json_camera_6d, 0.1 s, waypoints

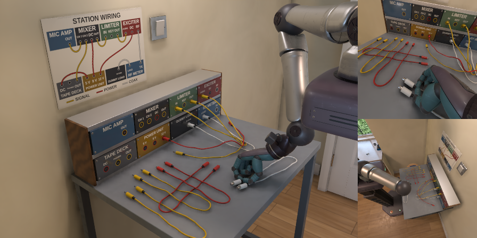R 195 200 1000, -31 95 9, -68 -29 68, 0, tips 17 39 105, 19 51 107, 7 45 63, -10 42 56, -22 42 51. Base. Camera 594, -3 -91 -41
{"arm": {"position": [0.195, 0.200, 1.000], "rotation": [-0.669, -0.151, -0.728, -0.676, -0.285, 0.680], "gripper": 0.000, "thumb": [0.017, 0.039, 0.105], "index": [0.019, 0.051, 0.107], "middle": [0.007, 0.045, 0.063], "ring": [-0.010, 0.042, 0.056], "little": [-0.022, 0.042, 0.051]}, "base": [0.000, 0.000, 0.000]}

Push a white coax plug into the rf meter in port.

{"arm": {"position": [0.201, 0.100, 1.065], "rotation": [-0.831, -0.236, -0.503, -0.432, -0.295, 0.852], "gripper": 0.000, "thumb": [0.019, 0.048, 0.100], "index": [0.021, 0.042, 0.101], "middle": [0.007, 0.046, 0.062], "ring": [-0.011, 0.044, 0.055], "little": [-0.022, 0.042, 0.050]}, "base": [0.000, 0.000, 0.000]}
